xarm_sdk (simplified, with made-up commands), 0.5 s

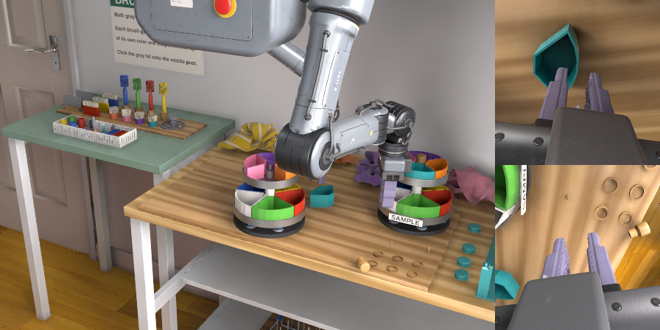R 260 -306 144, 0 0 -100, -92 -40 0, 24. L 414 -64 83, 0 0 -100, 32 95 0, 24. Base. Camera -1079 -630 830, 81 43 -41, 47 -88 1
right.set_servo_cartesian([260.4, -306.1, 143.9, 179.9, 0.1, -66.3])
right.set_gripper_position(221)
left.set_servo_cartesian([414.1, -63.8, 83.1, 180.0, -0.1, 161.4])
left.set_gripper_position(215)
base.move(0.0, 0.0, 0.0)

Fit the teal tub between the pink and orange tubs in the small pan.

right.set_servo_cartesian([260.4, -306.2, 143.9, 179.9, 0.1, -66.3])
left.set_servo_cartesian([414.2, -64.5, 60.8, 180.0, -0.1, 161.4])
